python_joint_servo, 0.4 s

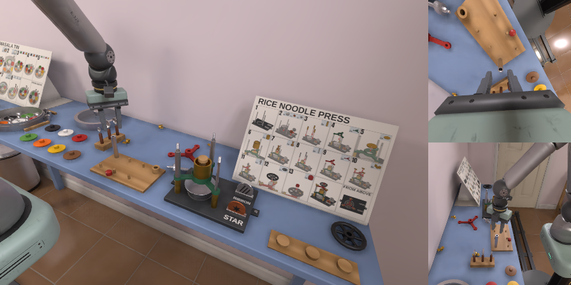R joints 8 12 14 127 -5 41 130, 417 31 139, 0 0 -100, -86 51 0, 34. Torso joints 517. Base. Camera -41 -518 490, 80 31 -51, 41 -91 9
arm.servo_j([0.145, 0.215, 0.246, 2.224, -0.081, 0.712, 2.262])
arm.gripper.move(0.034)
torso.move(0.517)
base.move(0.000, 0.000, 0.000)

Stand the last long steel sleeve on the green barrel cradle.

arm.servo_j([0.147, 0.249, 0.265, 2.238, -0.104, 0.668, 2.285])
